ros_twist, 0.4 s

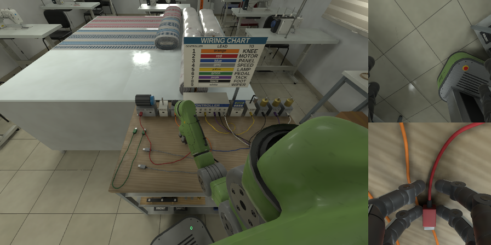R 486 -297 18, -2 -10 -99, 10 99 -11, 10, tips 19 -12 147, 18 14 147, -18 15 148, -18 -16 147. L 299 500 26, 0 0 -100, 38 -93 0, 126, tips 18 74 147, 18 -74 147, -18 -74 147, -18 74 147. Base. Head -30 50. Camera 99 -38 715, 56 -32 -76, -50 -87 0

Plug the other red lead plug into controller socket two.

right_twist: {linear: {x: 0.000, y: 0.000, z: 0.000}, angular: {x: 0.00, y: 0.00, z: 0.00}}
right_gripper: {position: 0.000}
right_thumb: {thumb_x: 0.000, thumb_y: 0.016, thumb_z: 0.000}
right_index: {index_x: 0.000, index_y: -0.013, index_z: 0.000}
right_middle: {middle_x: 0.000, middle_y: 0.011, middle_z: 0.001}
right_ring: {ring_x: 0.000, ring_y: -0.009, ring_z: 0.001}
left_twist: {linear: {x: 0.000, y: 0.000, z: 0.000}, angular: {x: 0.00, y: 0.00, z: 0.00}}
left_gripper: {position: 0.126}
left_thumb: {thumb_x: 0.000, thumb_y: 0.000, thumb_z: 0.000}
left_index: {index_x: 0.000, index_y: 0.000, index_z: 0.000}
left_middle: {middle_x: 0.000, middle_y: 0.000, middle_z: 0.000}
left_ring: {ring_x: 0.000, ring_y: 0.000, ring_z: 0.000}
cmd_vel: {linear: {x: 0.000, y: 0.000}, angular: {z: 0.000}}
head: {pan: 0.00, tilt: 0.00}
